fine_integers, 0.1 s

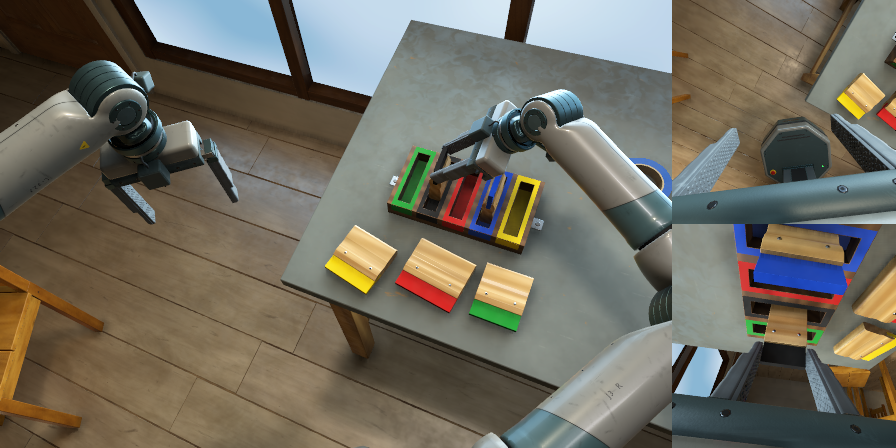R 663 -435 932, 36 50 -79, -81 59 0, 59. L 600 10 1111, 0 0 -100, 0 -100 0, 128. Camera 112 -230 1837, 47 3 -88, -21 -97 -14
66278,-43501,93189,-11390,22493,3994,5923,59953,1042,111089,-31399,4,27,12800

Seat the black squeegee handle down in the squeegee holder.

66296,-43495,92531,-11380,22489,3995,4025,59959,1051,111071,-31409,2,13,12800
